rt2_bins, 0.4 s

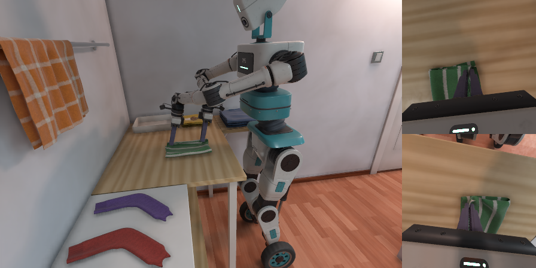R 351 -112 808, 23 7 -97, 5 100 8, 4. L 532 -116 810, 28 0 -96, -5 -100 -2, 8. Base. Camera 518 985 1322, -13 -91 -40, -98 17 -6

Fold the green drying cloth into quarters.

0 128 118 131 105 130 128 163 127 119 131 114 128 128 163 128 128 128
